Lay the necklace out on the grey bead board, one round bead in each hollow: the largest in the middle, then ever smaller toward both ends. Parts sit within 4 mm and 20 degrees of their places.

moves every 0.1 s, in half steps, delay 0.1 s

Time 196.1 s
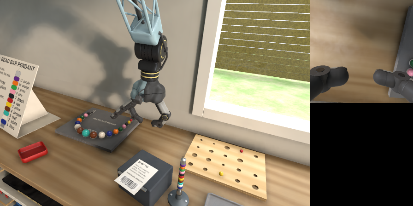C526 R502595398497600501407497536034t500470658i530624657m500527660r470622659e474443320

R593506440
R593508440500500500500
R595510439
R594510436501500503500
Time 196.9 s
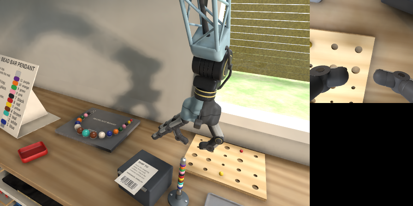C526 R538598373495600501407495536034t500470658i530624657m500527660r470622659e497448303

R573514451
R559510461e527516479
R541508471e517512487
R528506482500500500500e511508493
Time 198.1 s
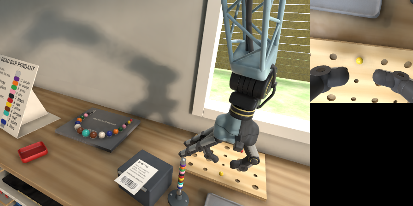C526 R560605359495600501407495536031t500471658i530624657m500525660r470622660e507455296

R500538500t500503500m500495500
R500534500t500503500m500495500
R500524500t500503500m500495500
R500512500t500504500m500495500
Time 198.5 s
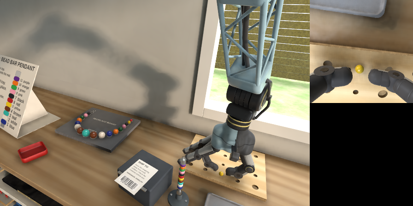C526 R559612359495600501407495536022t500475658i530624657m500520660r470621660e509461298

R500504500t500504500m500495500
Rt500504500m500495500
Rt500504500m500495500
Rt500505500m500494500
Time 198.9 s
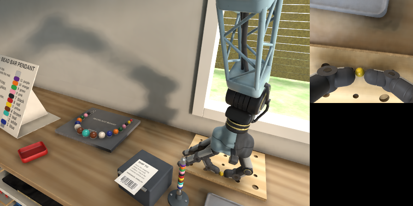C526 R560615360495600501407495536011t500480658i530624657m500513660r470621660e509462298

Rt500500499m500499499
Rt500501498i500498501m500497497r500502498
Ri500496504r500499501
Rt500503499i500493506m500496498r500498502
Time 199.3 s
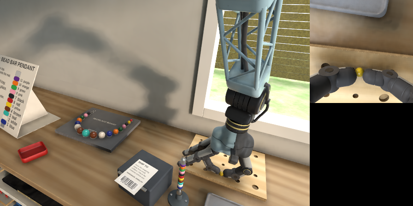C526 R559615360495600501407495536008t500481658i530624658m500512660r470621660e509462298

R500496500i500492506r500498502
R500490500i500494504r500498502
R498480499t500502499i500496503
R498472499i500496503r500498501
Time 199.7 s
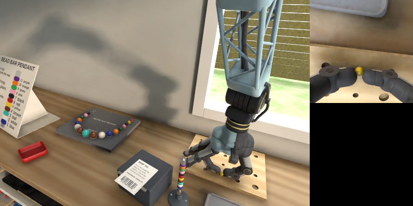C526 R559614360495600501407495536007t500482658i530616664m500511660r470619662e509461298

R500464500
R500462500r500498501
R500466500r500495503
R500472500
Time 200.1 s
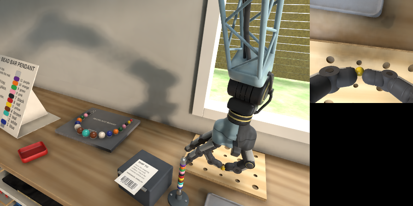C526 R559607359495600501407495536006t500482658i530612667m500511660r470616664e508456296

R500484500
hold
hold
hold
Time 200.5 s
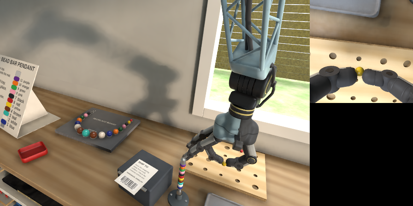C526 R559603359495600501407495536006t500482658i530611667m500511660r470611667e507454295

R489498507
R477494514
R462490528
R448488538
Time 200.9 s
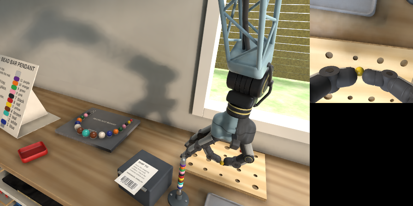C526 R557603361495600501407495536006t500482658i530611667m500511660r470611667e506453296

R429486550
R417484559498498499500
R411482565
R408482565500498500500
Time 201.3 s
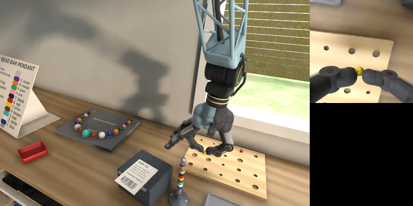C526 R544600371495600501407495536007t500482658i530611667m500511660r470611667e499450303

R408484565500498500500
R409486564e442486544
R408488565500498500500e442488544
R408486565e444490541
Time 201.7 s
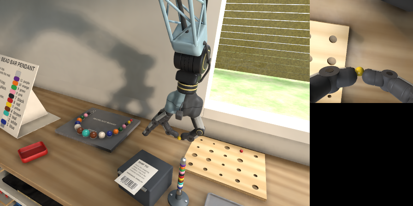C526 R525597384496600501406496535007t500482658i530611667m500511660r470611667e488446312

R409488564500498500500e447494540
R409492564e450498539
R408494565499498497500e450502539
R408496565e447506540
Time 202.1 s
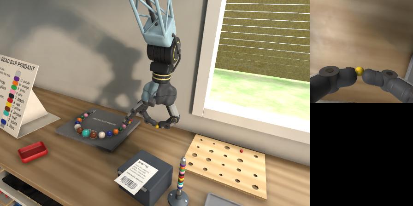C526 R506595398496600501406496534007t500482658i530611667m500511660r470611667e476445320

R408496565
R408498565500498500500
R409500564
R409502564
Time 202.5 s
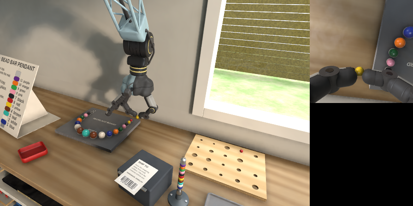C526 R487594412498600500406498533007t500482658i530611667m500511660r470611667e466446329

R410502566501498498500
R408506565
R409508564
R409510564
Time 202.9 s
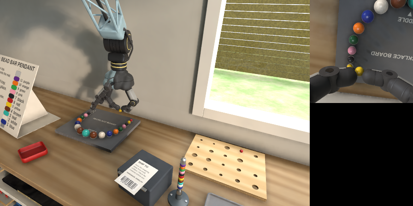C526 R468595426498600500405498532007t500482658i530611667m500511660r470611667e455451337

R411512565501498498500
R409512564
R412514563
R417514559500498500500
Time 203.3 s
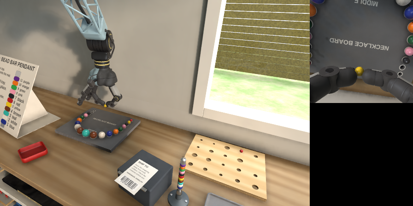C526 R449597440499600500405499531007t500482658i530611667m500511660r470611667e444459346

R429512550
R443510540
R460508527
R474504519
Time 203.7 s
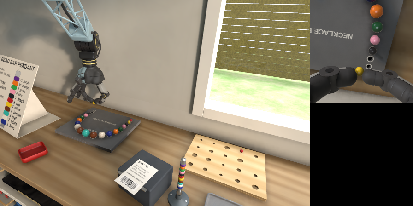C526 R434600450499600499405500530007t500482658i530611667m500511660r470611667e434469352

R486502510
hold
hold
hold
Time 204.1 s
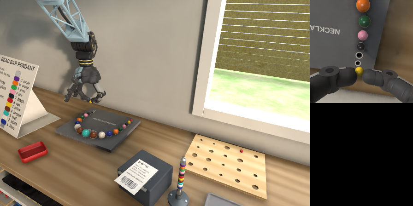C526 R430601453499600500405499530007t500482658i530611667m500511660r470611667e432471354

R501512498
R500526496
R500538496
R500540496
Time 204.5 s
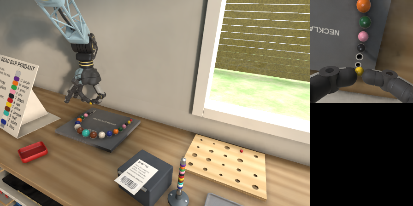C526 R430603453499600500405499530007t500482658i530611667m500511660r470611667e432472354

R501538498
R500532500
R500524500
R499518497
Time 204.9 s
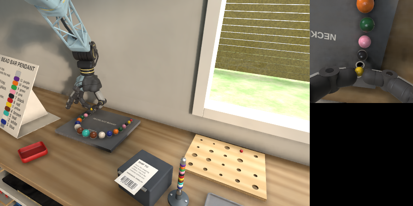C526 R430611453499600500405499530007t500482658i530611667m500511660r470611667e433477356

hold
R500502500
hold
hold
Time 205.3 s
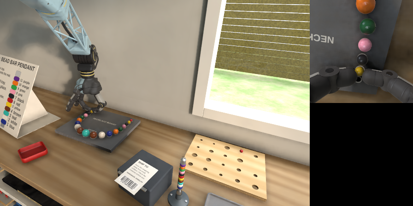C526 R430613452499600500405499530007t500482658i530611667m500511660r470611667e433479356

Rr500499501
R501500498t500501500m500499500r500499500
Rt500499500m500501500r500501500
Rr500501499
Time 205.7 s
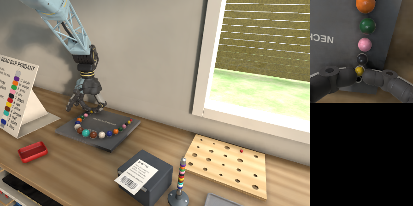C526 R430613452499600500405499530007t500482658i530611667m500512660r470610668e433479356

Rt500498500m500501500
Rt500498500m500502500
R500500500t500496500m500504500
R500498500t500494500i500504497m500509500r500504497
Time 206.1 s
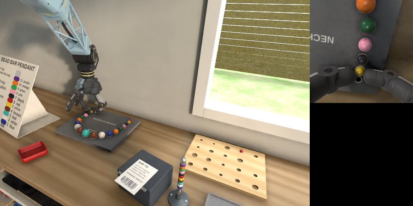C526 R430613452499600500405499530010t500480658i530611667m500513660r470611667e433479356

R500490500t500491500i500509494m500511500r500508495
R500478500t500492500i500510492m500510500r500508494
R505462496t500495500i500509493r500508494
R514454492501498498500t500499500r500506495e498460487
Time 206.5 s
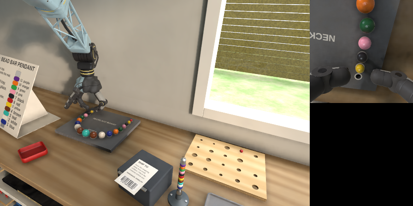C526 R430610452499600500405499530030t500472658i530620661m500524660r470619662e433477356

R539454479i500503497
R560456467502496501500i500501499
R584464456502494501500i500501499
R595472449504492500500i500504496
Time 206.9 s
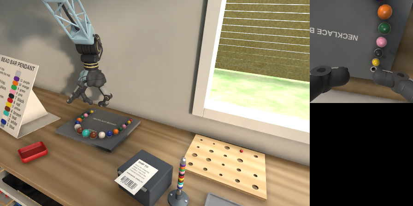C526 R439601447499600502404499528032t500471658i530622660m500526660r470624657e436467351

R596480447504494500500
R596482447503494502500
R598484448502494501500i500503498
R601486447503494499500
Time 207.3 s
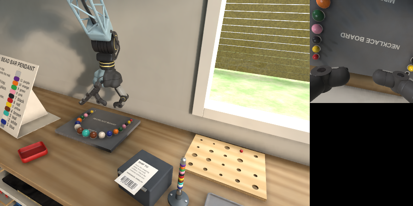C526 R459597436499600505403498523032t500472658i530622660m500526660r470624657e449457343

R600488449504494500500
R601490447504494500500
R600492449503494502500
R600494449502494501500
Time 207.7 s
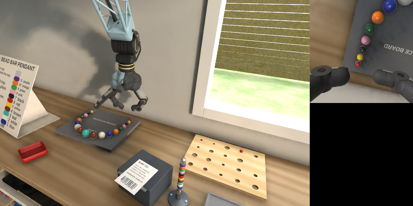C526 R478595427499600508402497519032t500472658i530624657m500526660r470624657e462451334

R602496450503496499500
R602496450504496500500
R602498450504496500500e560498457
R603498451503496502500e557502458
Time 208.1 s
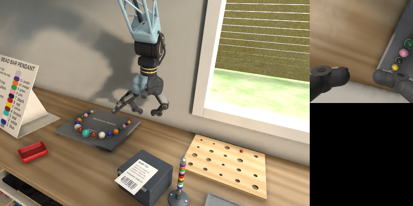C526 R498594416498599510401496515032t500472658i530624657m500526660r470624657e476449324

R601500454503498502500
R603502455504500500500
R605504457504500500500
R606506458504500500500
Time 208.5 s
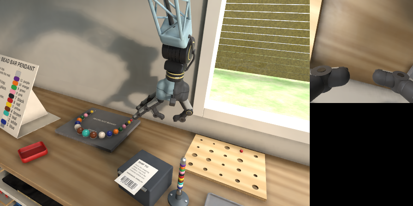C526 R523594405497599513401495513032t500472658i530625657m500526660r470624657e488450315

R605508459504502500500
R606508462504504500500
R606508465504508500500
R609512469504510500500
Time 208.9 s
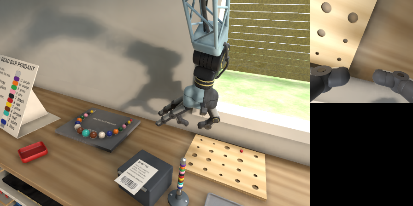C526 R542595398496599516401494514032t500472658i530625657m500526660r470624657e500455307

R608512473504512500500
R607514475504514500500
R605514478504516500500
R600514482506516499500
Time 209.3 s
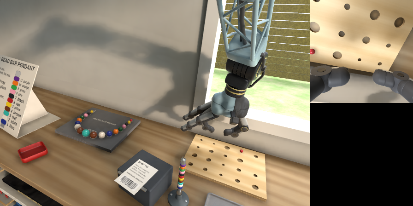C526 R567598391497598519403492523032t500472658i530625657m500526660r470624657e510465301

R587514485506516499500
R568512488504514498500
R549508493503510499500
R533504497503506499500
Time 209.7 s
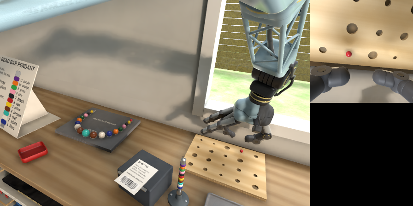C526 R584601388499598522406492533032t500472658i530625657m500526660r470624657e516476298

R515502498
hold
hold
hold
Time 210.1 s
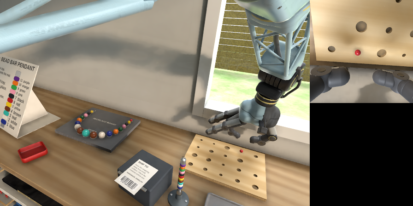C526 R587601388499597523407491535032t500472658i530625657m500526660r470624657e517479298

R500514500t500502500m500498500
R501530498t500505500m500495500
R501544498m500495500
R501546498t500504500m500495500
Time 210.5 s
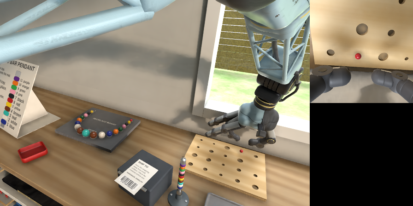C526 R587605387499597522407491535026t500474658i530625657m500523660r470624657e518480298

R500540500t500503500m500495500
R498534499t500503500m500495500
R498524499t500503500m500495500
R500514500t500504500m500495500
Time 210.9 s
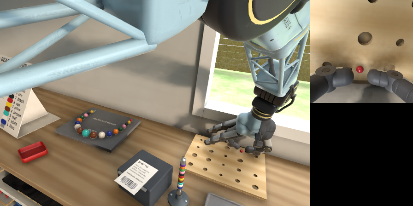C526 R587614387499597523407491535017t500478658i530625657m500518660r470624657e519486299

R500506500t500504500m500495500
Rt500504500m500495500
Rt500504500m500495500
Rt500504500m500495500
